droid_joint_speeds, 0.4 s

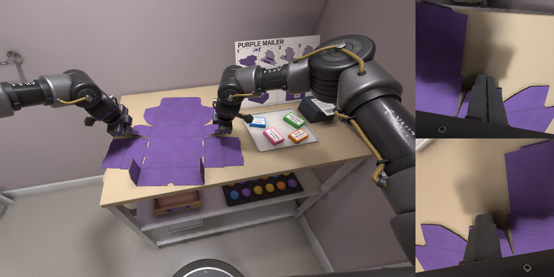R joints 97 8 -118 81 -58 -12 75, 655 -101 873, 40 -1 -92, -92 3 -40, 0. L joints 96 34 -115 84 -52 -10 48, 670 291 874, 40 -3 -92, 92 -3 40, 0. Torso joints 716. Base. Head -4 49. Camera 128 -5 1409, 66 -4 -75, -7 -100 0

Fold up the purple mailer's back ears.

[-0.04, 0.14, 0.24, -0.22, 0.22, 0.58, -0.30, 1.00, 0.00, -0.05, 0.17, -0.37, -0.04, 0.81, -0.20, 0.95, 0.000, 0.000, 0.000, 0.000, 0.00, 0.00]
